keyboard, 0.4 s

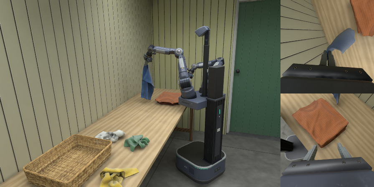R 550 604 2553, -56 81 -18, -48 -14 87, 69. L 48 336 2394, -30 85 43, 48 53 -70, 3. Base. Camera 1612, -1 28 96, 100 5 0

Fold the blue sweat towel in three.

L> x3
